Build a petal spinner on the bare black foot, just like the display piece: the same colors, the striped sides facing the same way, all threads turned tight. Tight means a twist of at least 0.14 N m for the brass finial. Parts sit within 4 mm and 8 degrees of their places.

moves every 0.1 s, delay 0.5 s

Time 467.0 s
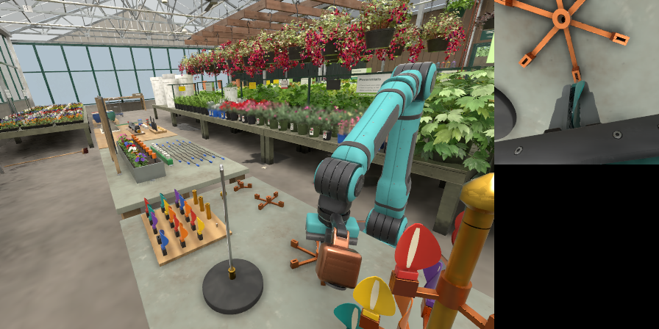C521 R544611358495600501598505480009

R500512501
R500511501
R501511501
R501511501
R501510500
R501506500
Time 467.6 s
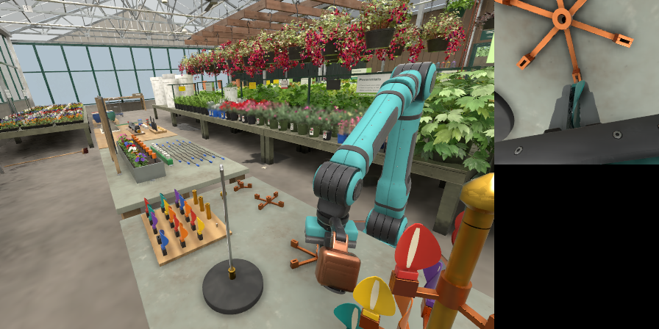C521 R544614358496600501598505481009

hold
R501499501
hold
hold
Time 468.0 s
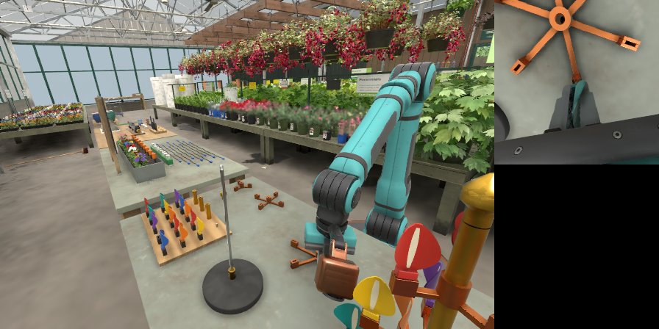C521 R544619359496600501598505481009

R500499501500500500517
hold
hold
R501499500
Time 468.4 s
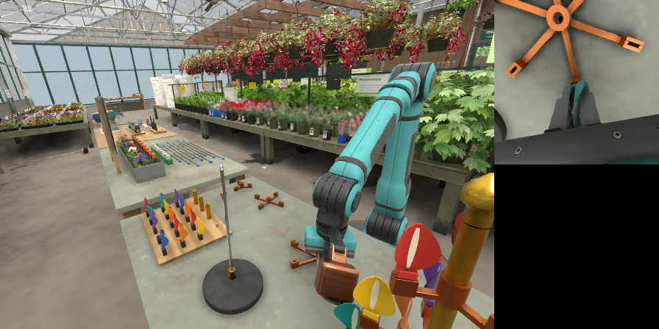C521 R544621359495600501598505481009

R501493500
R501482500
R501468501
R500456501
R495448504500498500500
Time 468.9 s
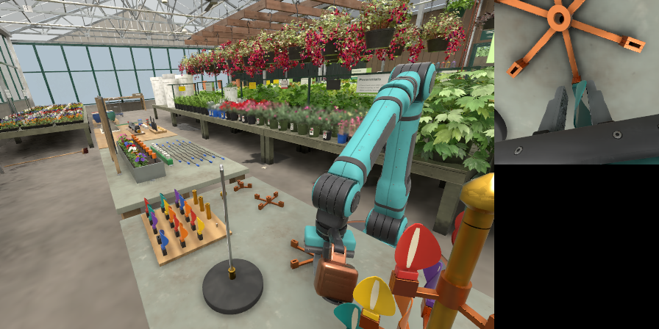C521 R543621359496600501598505481026

R488444510500494500500
R475449520500487500503
R462460531500480500500
R452474539500476500500
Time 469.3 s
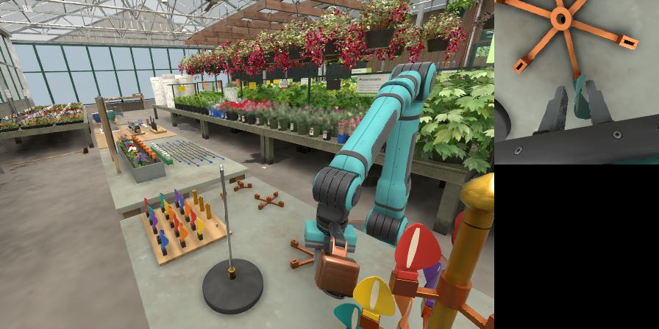C521 R544615359496600501598505481026

R447487543500474500500
R445497544501473500500
R444503545501473501500
R444506545501475501500
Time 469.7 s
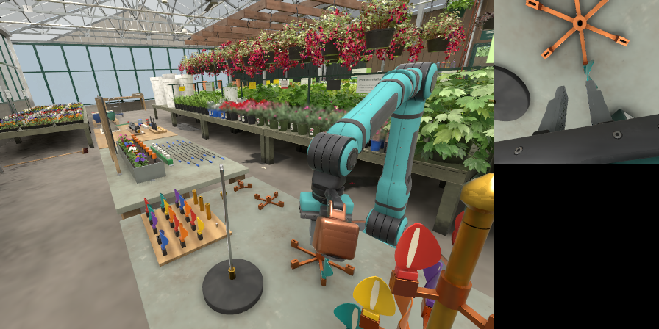C521 R539595362495600500599505489029

R444506544501478501500
R442507542501483500500
R440506539501490500500
R437506534
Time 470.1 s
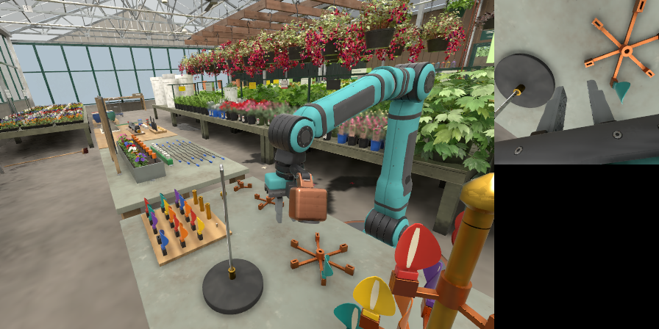C521 R519588376496600498597504523029

R435505528
R433504518
R431502507
R432503497
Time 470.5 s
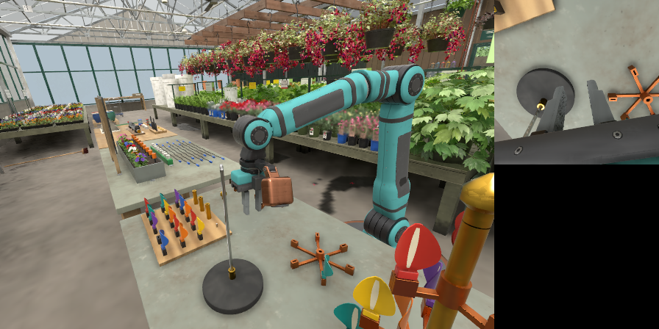C521 R496591392496600497586505550029

R434505489500500501500
R445509487
R461513490
R479512494
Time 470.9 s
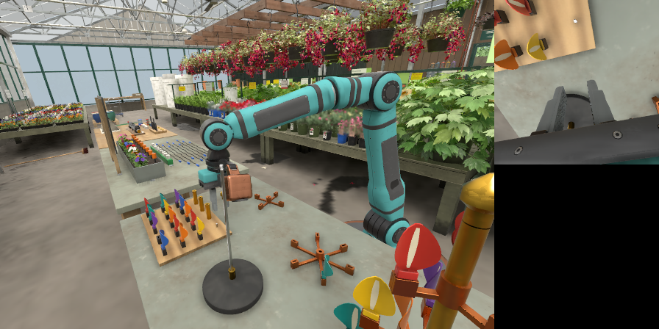C521 R471593402497600497585504553029

R492506498
hold
R501499500
hold
